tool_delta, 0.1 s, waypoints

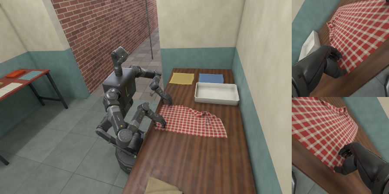R -17 965 923, 2 100 -10, 99 -2 -10, 44, tips 15 18 125, 21 76 126, 4 77 125, -13 77 122, -28 79 109. L 69 965 1191, 7 100 5, -86 3 50, 44, tips 15 -17 125, 21 -76 126, 4 -76 126, -13 -76 122, -28 -79 110. Base. Camera 986, -8 58 81, 99 13 0

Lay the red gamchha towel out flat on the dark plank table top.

R500500502500501498500t500500500i500501500m500501500r500501500l500500500 L499499503500500500501t500499500i500500500m500500500r500500500l500500500 B501500500
